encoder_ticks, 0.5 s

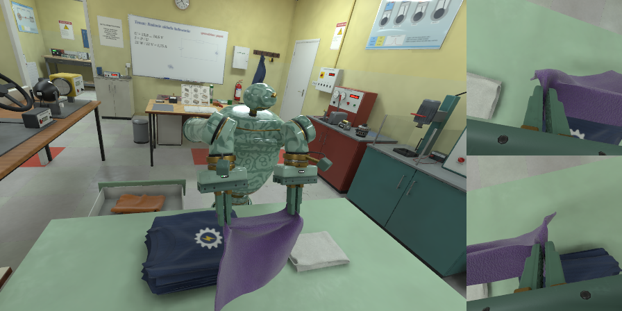R joints 119 10 -85 29 -121 101 -24, 742 -181 1117, 39 12 -91, 21 -98 -4, 5. L joints 123 -17 -101 12 -116 107 8, 694 13 1114, 36 5 -93, 22 -98 3, 6. Torso joints 245. Base. Camera 1121 -247 1459, -90 16 -41, 11 99 13
3401,2165,1076,2375,676,3200,1779,5,3443,1850,897,2188,730,3267,2137,6,245,0,0,2048

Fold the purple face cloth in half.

3400,2165,1076,2374,676,3200,1778,7,3442,1843,896,2175,729,3267,2131,7,246,-66,103,2102
